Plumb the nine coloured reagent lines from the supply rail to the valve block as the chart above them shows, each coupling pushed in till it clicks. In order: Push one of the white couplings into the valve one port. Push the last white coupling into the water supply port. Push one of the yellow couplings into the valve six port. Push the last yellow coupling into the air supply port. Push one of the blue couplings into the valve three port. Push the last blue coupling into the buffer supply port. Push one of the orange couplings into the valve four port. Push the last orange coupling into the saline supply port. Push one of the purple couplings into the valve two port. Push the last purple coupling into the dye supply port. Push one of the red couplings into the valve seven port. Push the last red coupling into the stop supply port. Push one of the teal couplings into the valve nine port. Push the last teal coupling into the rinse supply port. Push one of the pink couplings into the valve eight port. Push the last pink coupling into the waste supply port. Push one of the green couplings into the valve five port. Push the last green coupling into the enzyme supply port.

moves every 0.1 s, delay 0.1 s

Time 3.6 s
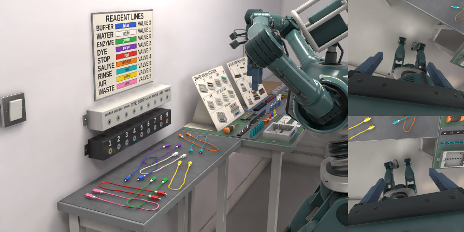C516 R578579697500600499527501596110e625538754 L572579631500600501528499596110e562538556

hold
B505501496
B517504484
B532508471
B544511461
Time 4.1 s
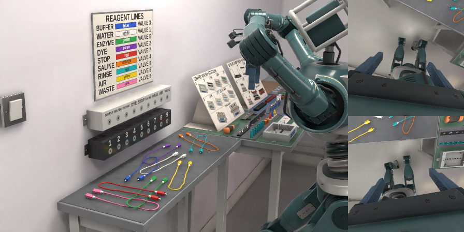C516 R576578699499600499530501595110e625538755 L568579633499600501531499595110e557538558

B549512457
B545511460
B535508469
B520505481
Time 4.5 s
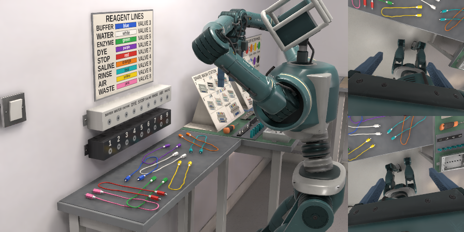C516 R562579708500600499542501591110e618538758 L546580644500600501543499590110e527538571

hold
hold
hold
hold
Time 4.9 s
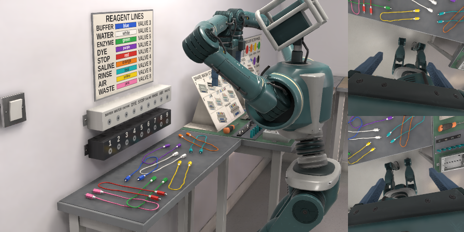C516 R561579710499600499544501590110e617538759 L544579646500600501545499589110e520538575

hold
hold
hold
Re498503502
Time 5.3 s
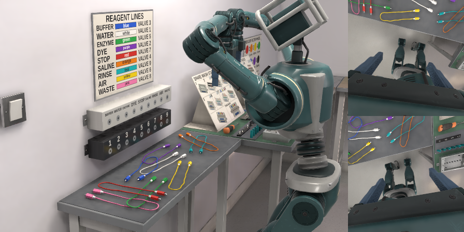C516 R561579710500600499544501590110e617538759 L544579646500600501545499589110e520538575

Re493509505
Re489513507
Re488515508
R500500500500500500460e488515507
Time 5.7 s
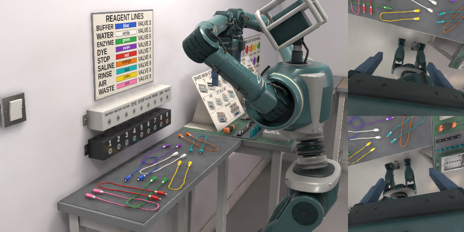C516 R561579710500600499544501590110e615542760 L543579646500600501545499589110e520538575

R500501497498501500460e491512505
R500502493495502499460
R501502487490504498460
R502501480485507497460
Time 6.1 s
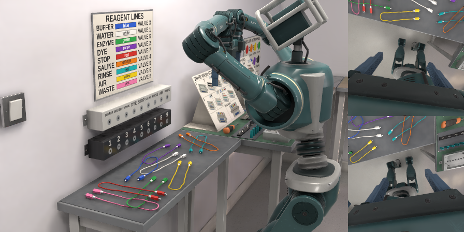C516 R561579708501600494546505589086e611547763 L543579646500600501545499589110e520538575

R502500474481510495460
R501498468476512493460
R500495465472515490467
R500490463469518488500
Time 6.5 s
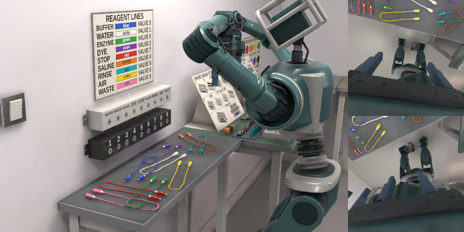C516 R562579695506592462561527575050e610551765 L543579646500600501545499589110e520538575

R498485465467519486500
R496480469468520484500
R493476475469520481500
R490473482469520480500
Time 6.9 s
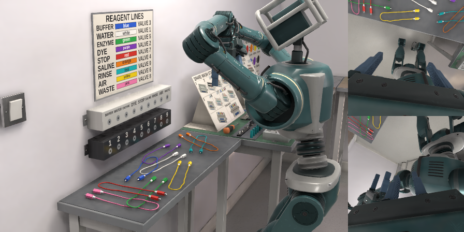C516 R560571681507562422586536536031e612559769 L543579646500600501545499589110e520538575

R487472489470520478500e512516507
R484472495472519477500e511513505
R481474500473518476500e510514505
R479476506473517474500e511514505
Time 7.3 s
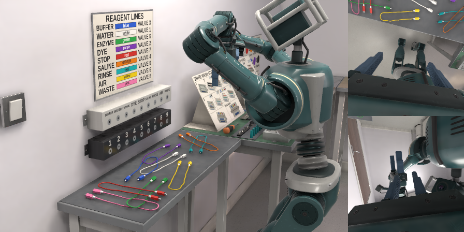C516 R554559677494522403599510497031e616566772 L543579646500600501545499589110e520538575

R476479513473517473500
R475483517474516473500
R474488521474515472500
R472493525474514472500
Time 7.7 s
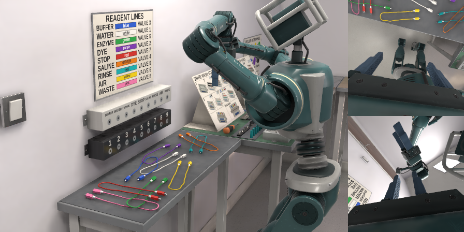C516 R543550683472489405590463478031e621573774 L543579646500600501545499589110e520538575

R472498528475514471500
R473503530475513470500
R475510532475512471500e513508501
R476516533475512471500
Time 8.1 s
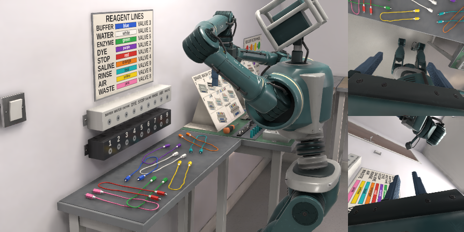C516 R529551698441473424553416489031e627579775 L543579646500600501545499589110e520538575

R478522534475512470500
R481527533475512469500
R484532532475511470500
R488538531475511470500
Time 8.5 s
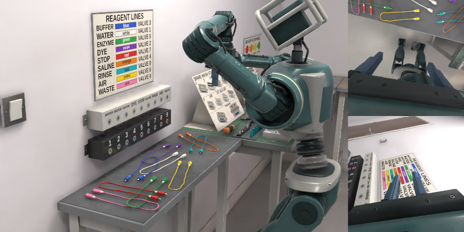C516 R521563713418482446509402520031e633584775 L543579646500600501545499589110e520538575

R492542528475511469500
R497545526476511469500
R502548523476510470500
R507550520476510470500
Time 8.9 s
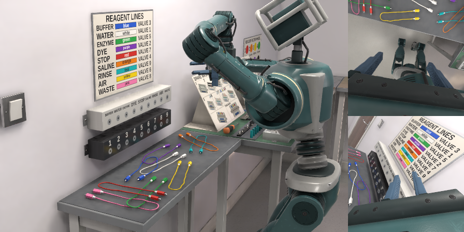C516 R519581723408503461475418552031e637587775 L543579646500600501545499589110e520538575

R512551516476511469500
R516551512477511469500
R519548508479510471500
R520543505481508474500
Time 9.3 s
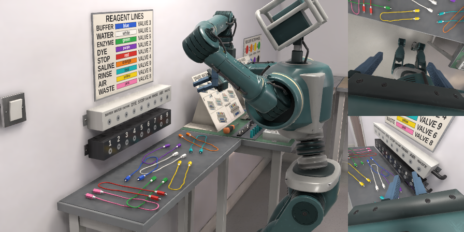C516 R525604730411534469457460581031e643588774 L543579646500600501545499589110e520538575

R519536503484507478500
R517528502488506482500
R513520501491504487500
R509513500494503491500
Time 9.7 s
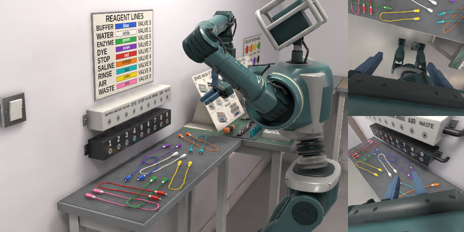C516 R533618731422554468458493591031e647588773 L543579646500600501545499589110e520538575

R505508499497501495500
R502503499499500498500
hold
hold
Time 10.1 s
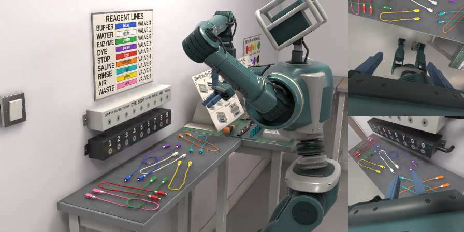C516 R535621731425557467460500592031e648588773 L543579646500600501545499589110e520538575

L503502502501498497460
L506504504502495494460
L510505507502491489460
L514506510502488485460
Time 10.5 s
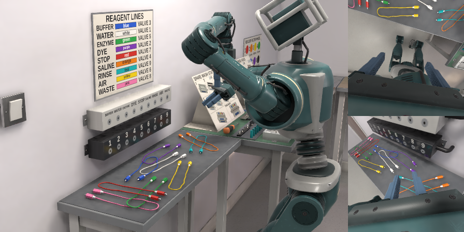C516 R535621731425557467460500592031e647588773 L545581648506600503540495592096e519538575

L517506513503484480460
L520505516503480476460
L521502519502477472460e492515495
L520499521501475469466e493516493
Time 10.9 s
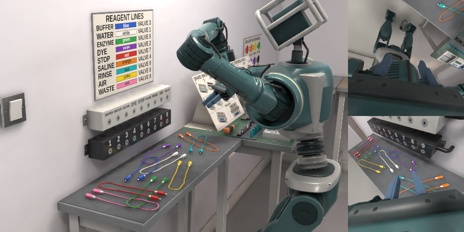C516 R535621731425557467460500591031e647588773 L554583654537592512510483598060e516543574

L517495522500473468500
L513492522498473468500
L508489522495474468500
L503486523493475467500
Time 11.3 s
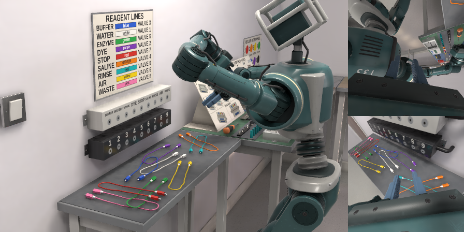C516 R535621731425557467460500591031e647588773 L560580664567567533463492593031e512551571

L497485523492475467500e496514493
L492485522491476467500e498512492
L488485521490476467500
L483486521489477467500
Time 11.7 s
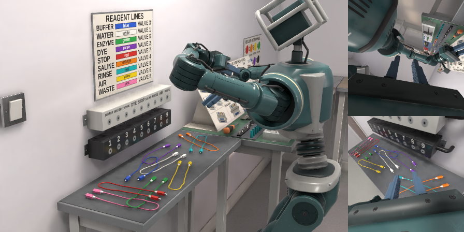C516 R535621731425557467460500591031e647588773 L558574674577534554437531571031e510558569

L479488520488478467500
L475491518488479467500
L472495516488479466500e500512491
L469498515487480466500e501508492
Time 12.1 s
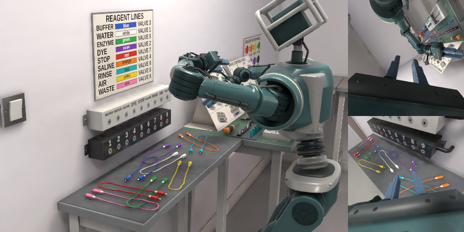C516 R535621731425557467460500591031e647588773 L548569682566509575445574540031e509564566

L466502513486480466500
L465505511487480466500
L465510508487481465500
L464515505487482465500
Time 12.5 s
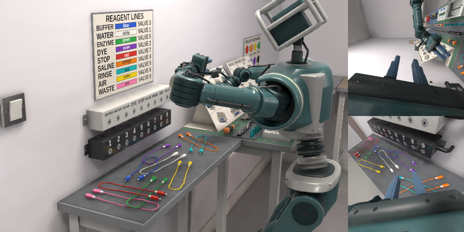C516 R535621731425557467460500591031e647588773 L533570688541497591485598510031e510568562

L465520502486482465500
L466524499486481465500
L469528495487481466500
L471532492487481466500
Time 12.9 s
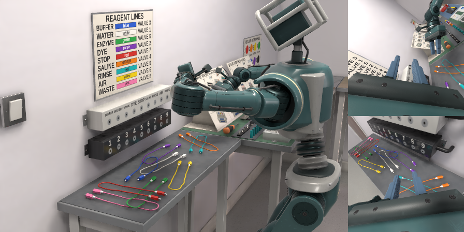C516 R535621731425557467460500591031e647588773 L516582687509504600546589492031e511576557

L474536489486481465500
L478539485486481466500
L483542481486481466500
L487543479486481467500
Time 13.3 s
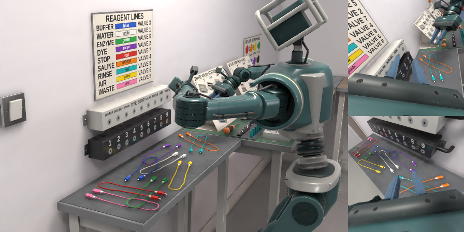C516 R535621731425557467460500591031e647588773 L507597682489523597583556496031e513581553

L491540478487482470500
L494537478489483473500
L498531481490486478500
L500525485492490483500
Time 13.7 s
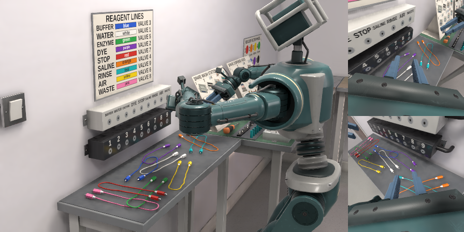C516 R535621731425557467460500591031e647588773 L503614672480547586598515514031e516585549

L501517489494493488500
L501511492496495492500
L500506496498497496500
L500502499
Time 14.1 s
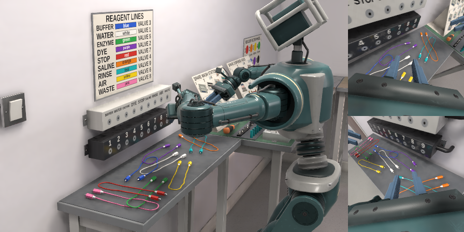C516 R535621731425557467460500591031e647588773 L504621667480557580597500524031e517586548

hold
hold
R504500504500502499500 L500503504499503500500
R509501509501504498500 L500507509497507500500
R516501517501506497500 L500511516494512500500
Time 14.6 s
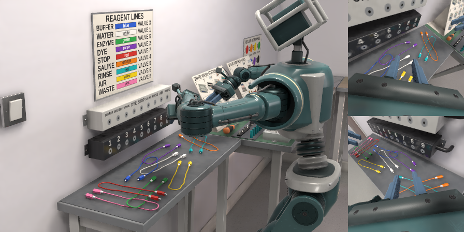C516 R536621731425558468461500592031e648588773 L504622668482558579597500522031e516586548

R522501523502508495500 L499516521492516499500
R529502529502511492500 L499521526490520500500
R533502534502513491500 L499525530489522501500
R536502536502514491500 L500525532489524502500e480503553
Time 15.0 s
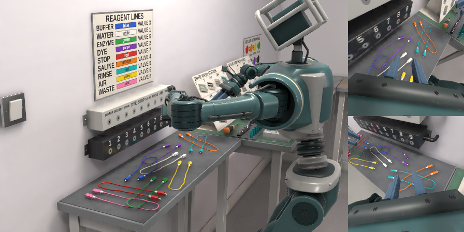C516 R545622741427565479473500596031e659585769 L503629677501567574600501498031e509585561

R537502537501514491500 L500525532489524503500
R536502537501514491500 L499526529489523504500
R535502536501513491500e522497484 L500528526491520504500
R531502531500512492500e517498486 L500527520493515503500
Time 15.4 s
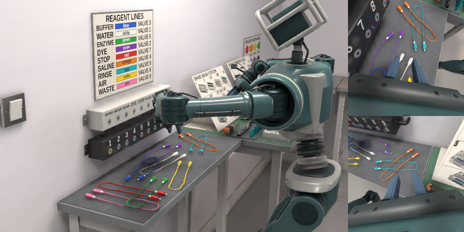C516 R561622758433574496494500600031e673581761 L504641691523579557593500462031e501588585

R525502525500510493500 L499524513495510503500
R518502518500507494500 L498518507498506502500
R511500511500504497500 L498513503
R505500506500502499500 L499507501
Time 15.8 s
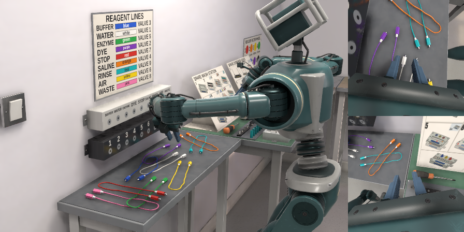C516 R573623769442581505509500600031e679580756 L504651697530584546584500446031e501593598

R502500502 L500502500
hold
hold
L500505500
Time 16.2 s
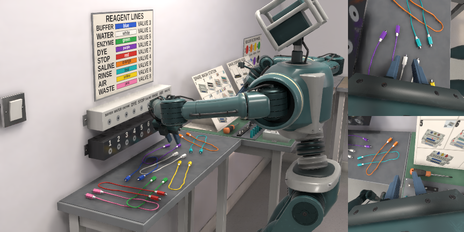C516 R574623771443582506511500599031e680579756 L503653698529584546584500446031e501594599

L501511501499501500500
L502519501499502501500
L502523501500503501500e502510505
L502522501e502509505
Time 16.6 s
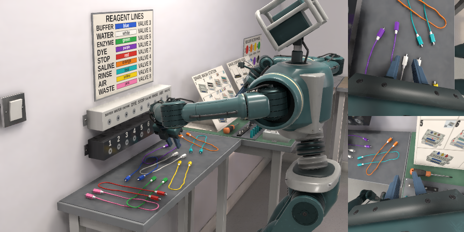C516 R574623771443582506511500599031e680579756 L504659698530584545583500444031e502596600

L501518501500501500500
L500513500
L500508500
L500504500
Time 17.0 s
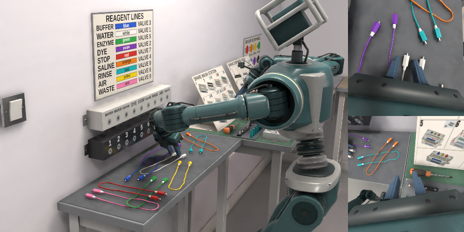C516 R574623771443582506511500599031e680579756 L504666698531584544582500443031e502600602

hold
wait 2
L500500500500500500470
hold
hold
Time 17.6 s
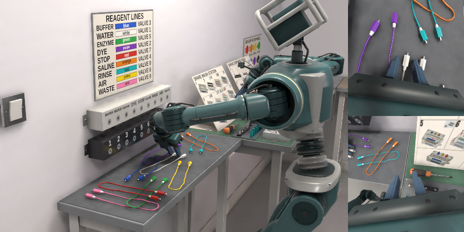C516 R574623771443582506511500599031e680579756 L504667698531584544582500443030e503601602

hold
hold
hold
hold
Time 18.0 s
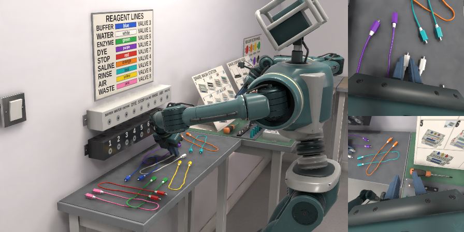C516 R574623771443582506511500599031e680579756 L504667698531584544582500443012e503601602

hold
L500496500
L500491500
L499483499
L499475498500499500500
L496466494499496501500e496478489
